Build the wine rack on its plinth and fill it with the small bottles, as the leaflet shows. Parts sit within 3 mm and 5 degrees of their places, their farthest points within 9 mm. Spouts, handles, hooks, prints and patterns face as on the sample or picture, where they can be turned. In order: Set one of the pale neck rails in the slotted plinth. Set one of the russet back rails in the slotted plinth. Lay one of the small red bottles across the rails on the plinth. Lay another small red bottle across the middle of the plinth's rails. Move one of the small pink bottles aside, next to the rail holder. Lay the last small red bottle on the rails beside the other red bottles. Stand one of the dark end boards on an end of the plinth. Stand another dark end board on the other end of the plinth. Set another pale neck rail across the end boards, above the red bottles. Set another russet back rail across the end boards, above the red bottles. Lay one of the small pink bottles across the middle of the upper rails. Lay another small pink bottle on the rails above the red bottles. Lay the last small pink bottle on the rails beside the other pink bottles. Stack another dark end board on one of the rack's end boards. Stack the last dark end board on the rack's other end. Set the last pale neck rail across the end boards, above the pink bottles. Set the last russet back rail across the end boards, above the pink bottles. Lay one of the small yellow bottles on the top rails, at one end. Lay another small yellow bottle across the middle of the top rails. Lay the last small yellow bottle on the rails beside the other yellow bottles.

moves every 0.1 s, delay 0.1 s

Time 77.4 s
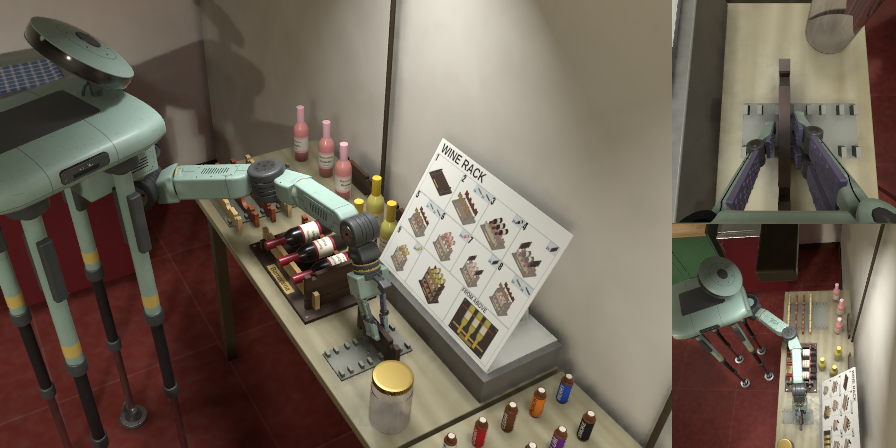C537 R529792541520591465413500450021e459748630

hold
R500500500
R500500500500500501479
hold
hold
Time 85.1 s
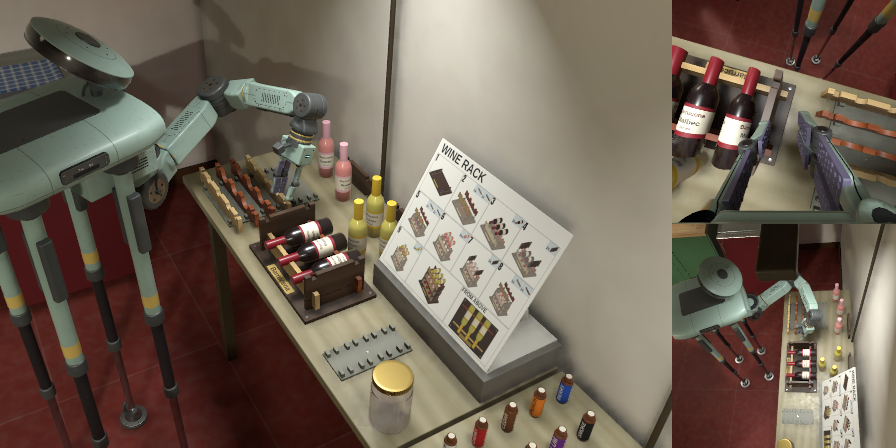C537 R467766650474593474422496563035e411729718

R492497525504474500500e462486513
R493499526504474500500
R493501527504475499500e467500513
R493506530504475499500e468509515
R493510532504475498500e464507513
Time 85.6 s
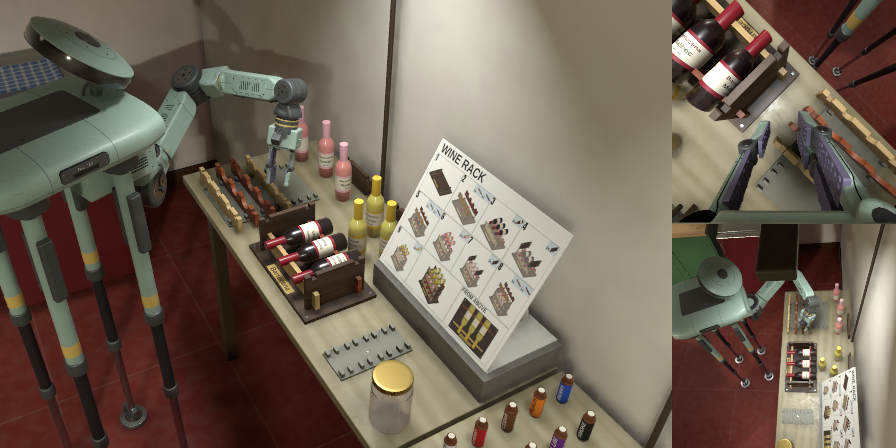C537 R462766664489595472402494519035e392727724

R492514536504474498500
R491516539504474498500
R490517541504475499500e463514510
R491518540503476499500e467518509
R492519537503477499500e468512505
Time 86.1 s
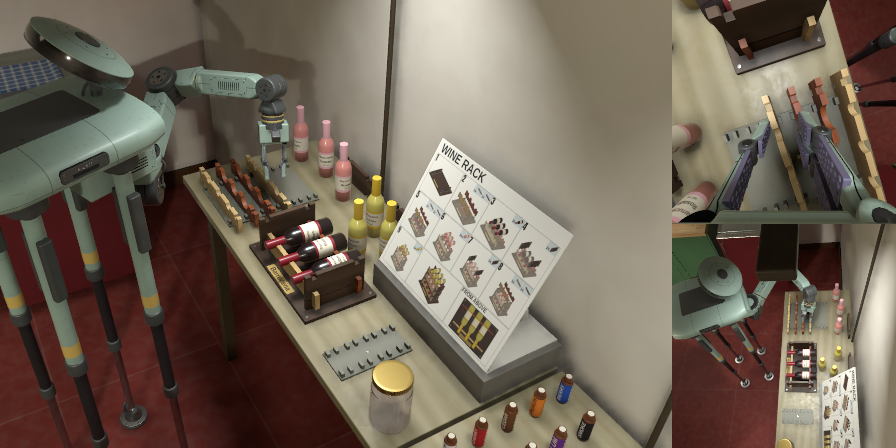C537 R457775685504597476404498472035e371732729

R493519531503481499500
R495518523503486499500
R497516514502491499500
R498509506501496500500
R499503502
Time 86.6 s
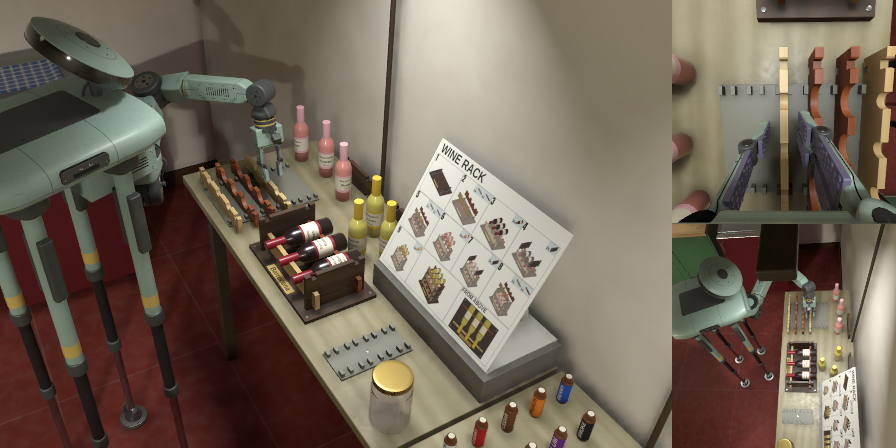C537 R454783696511598482413500451035e361735730

hold
hold
R500511500
R500522500500500500486
R500529500
R500528500
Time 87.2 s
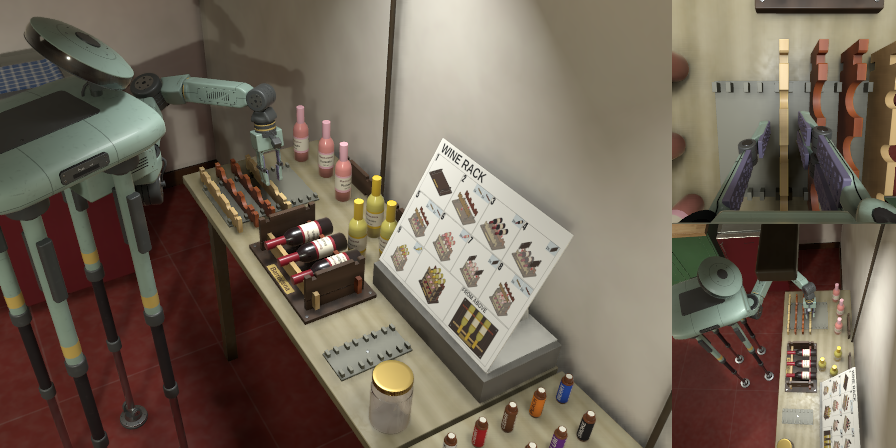C537 R454789696510598482413500451032e361738731

R500522500
R500516500
R500508500
R500503500
hold
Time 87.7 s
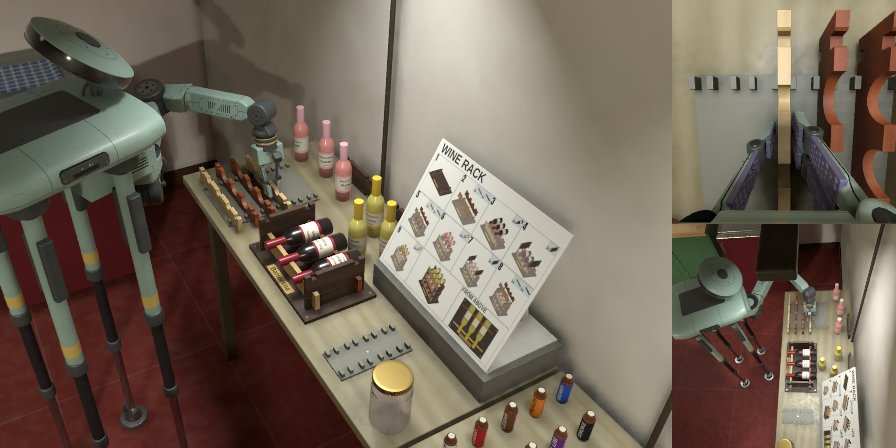C537 R454798696510598482413500451021e361741731

R500500500500500500479
hold
hold
hold
hold
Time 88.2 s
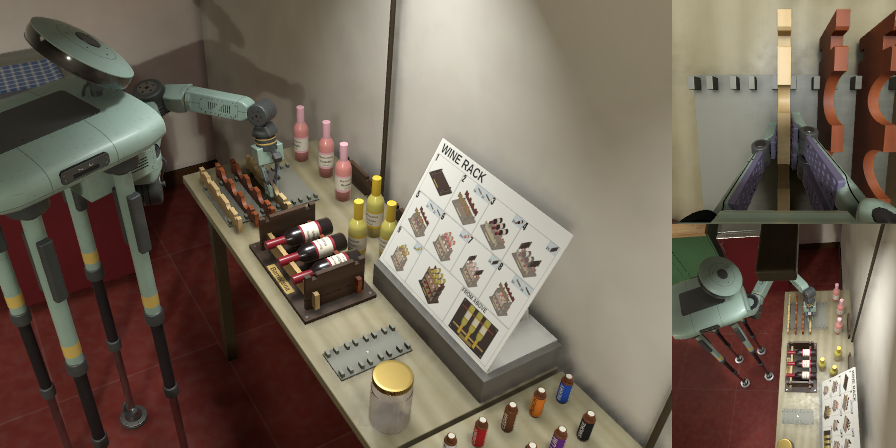C537 R454798696510598482413500451012e361742731

hold
hold
hold
R500496500
R500489500
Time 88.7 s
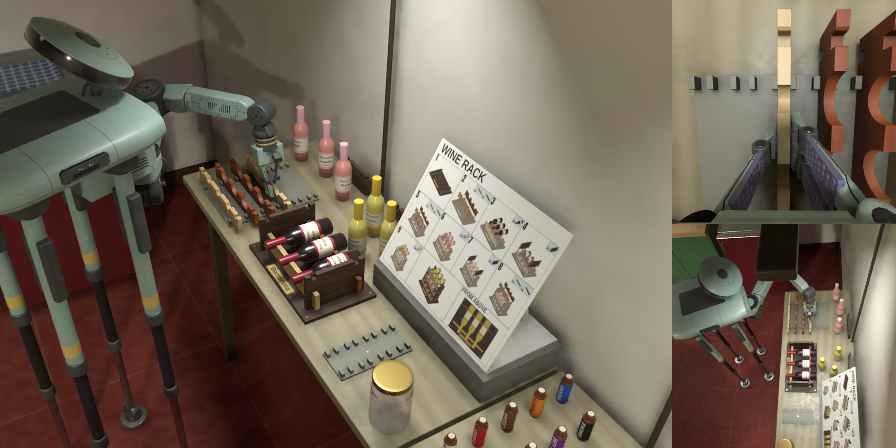C537 R454798696510598482413500451012e361741731

R500480501
R500472501
R500470500
R500474499
R500482500
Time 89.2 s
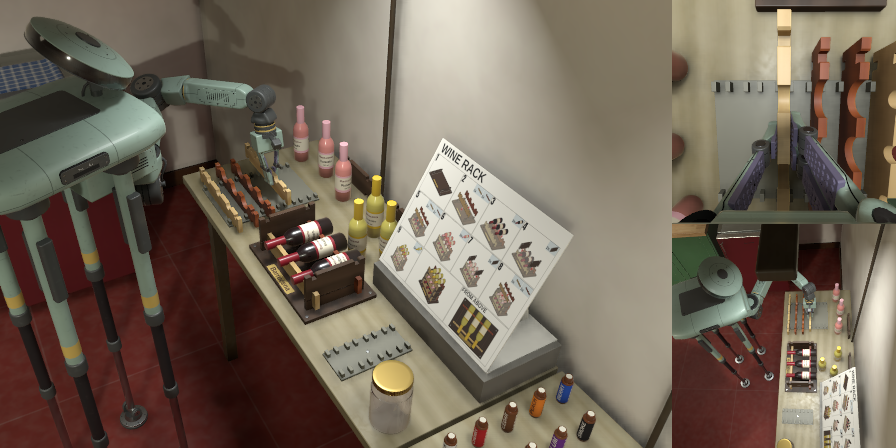C537 R454785696510598482413500451012e361736730

R500492500
hold
hold
R501492496
R501484491
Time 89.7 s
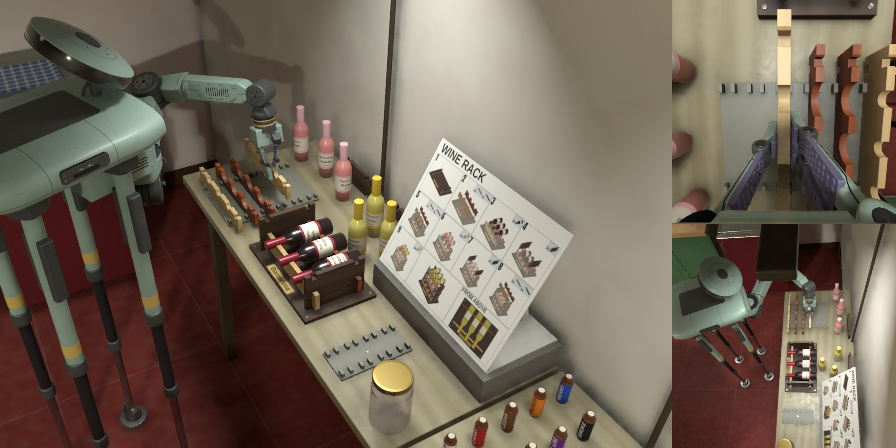C537 R454782695510598482413500451012e361734729

R503478482
R506476472
R508474461500500501500e527492498
R509473453e535495498
R510475448e541498497
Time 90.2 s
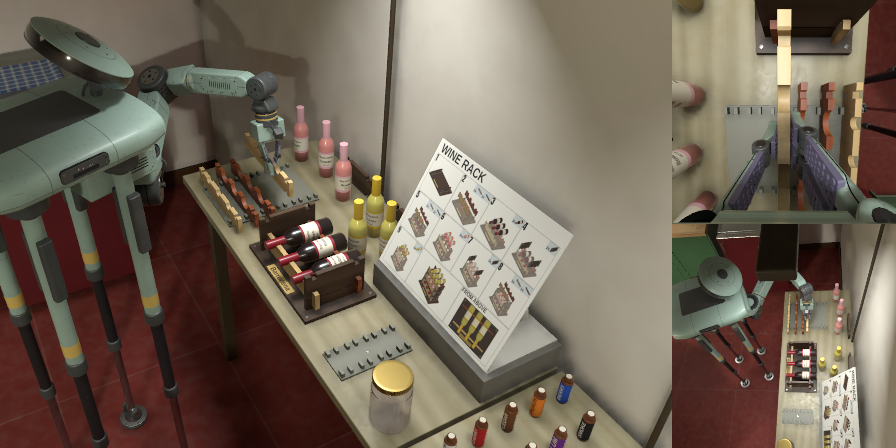C537 R458769679510598482413500451012e372728728

R510478446499500500500e543495493
R510481445e547497490
R511484445e547494486
R512488444e551497482
R512492443e555502479
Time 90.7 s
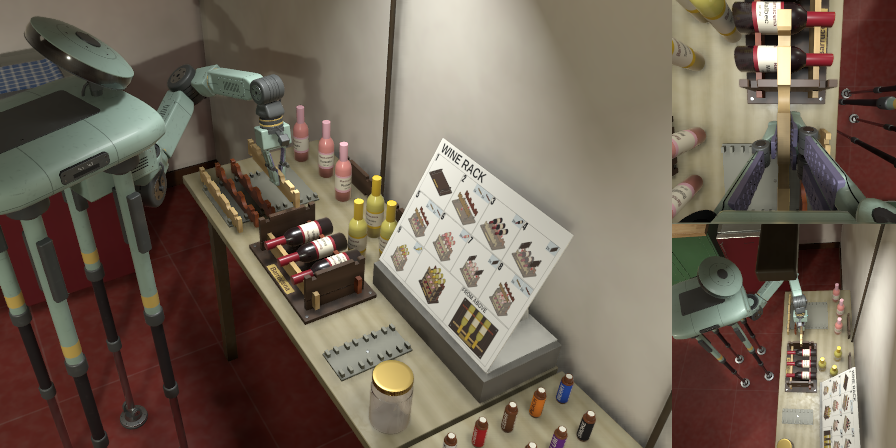C537 R464759649509598482413499450012e398726722

R512496443500500500500e553501475
R512499442e553501469
R512500441e550501465
R512502442e544498462
R513504443e544504459
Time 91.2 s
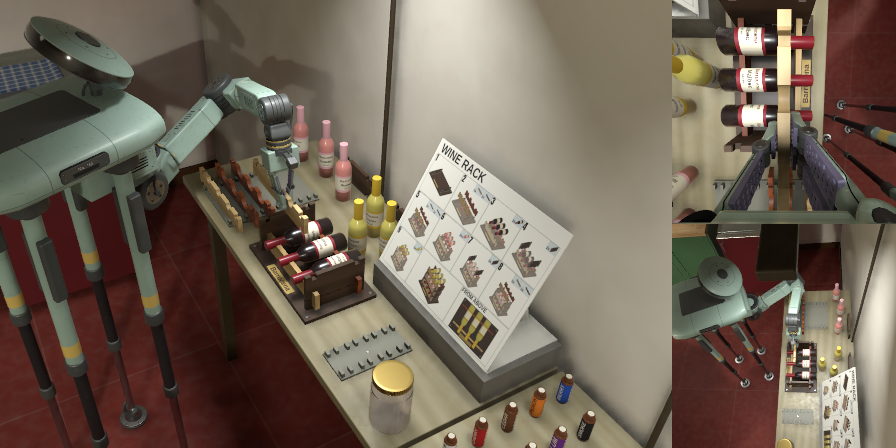C537 R472758618509598482413499450012e426726705

R512507445e539505459
R512512451e530502463
R510515462500499499500e519500472
R506516477
R504516488
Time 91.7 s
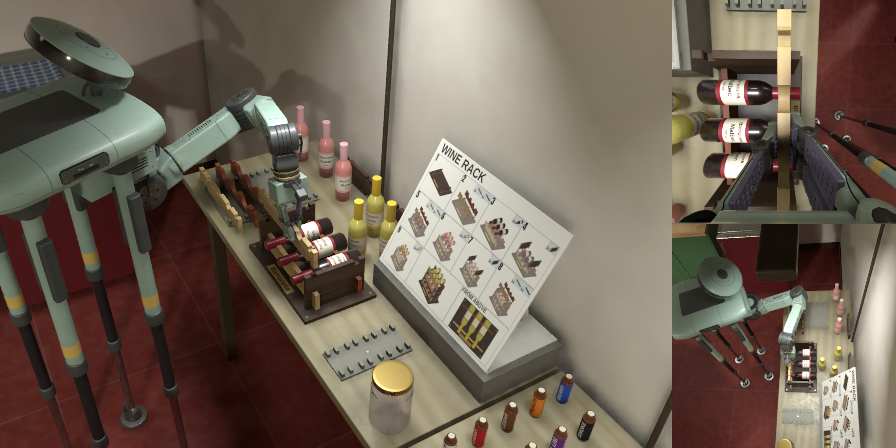C537 R477765595509598483414499450012e441727688

R502510496
hold
hold
hold
R501503500500501500500
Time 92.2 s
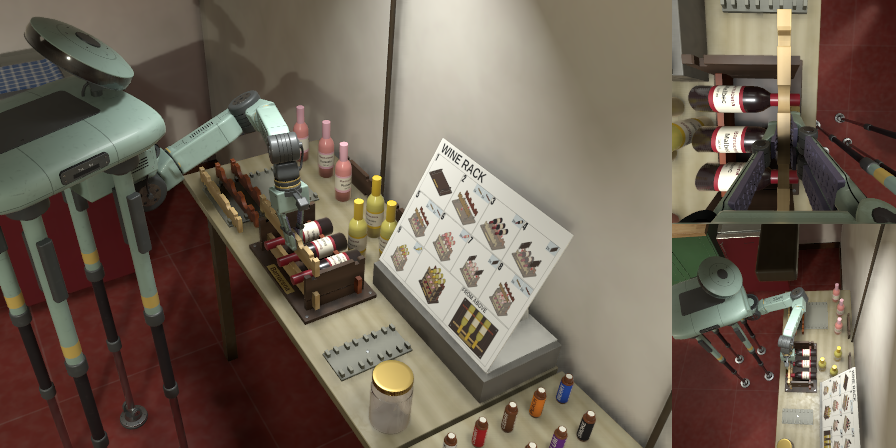C537 R478767594510598482414499450012e442728688

R501507500500501499500
R500510500
R500511501
R500510501
R500510500
